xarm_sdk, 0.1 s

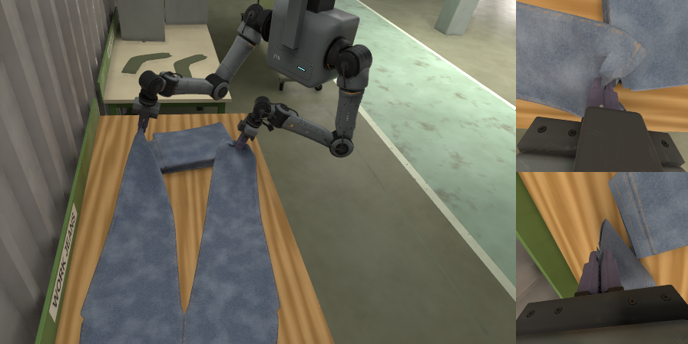R 617 -274 982, 19 -15 -97, -76 60 -24, 7. L 317 -18 919, 29 -23 -93, -62 -78 0, 5. Base. Camera 1198 839 1810, -59 -49 -64, -70 70 12
right.set_servo_cartesian([616.7, -274.3, 982.2, -166.0, 0.3, -128.3])
right.set_gripper_position(63)
left.set_servo_cartesian([316.8, -18.2, 918.8, -179.9, -22.0, -38.4])
left.set_gripper_position(41)
base.move(0.0, 0.0, 0.0)

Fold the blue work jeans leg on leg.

right.set_servo_cartesian([616.1, -274.8, 982.4, -166.0, 0.3, -128.3])
right.set_gripper_position(44)
left.set_servo_cartesian([316.0, -18.8, 919.0, -180.0, -22.0, -38.4])
left.set_gripper_position(0)
base.move(-39.1, -47.2, 0.1)
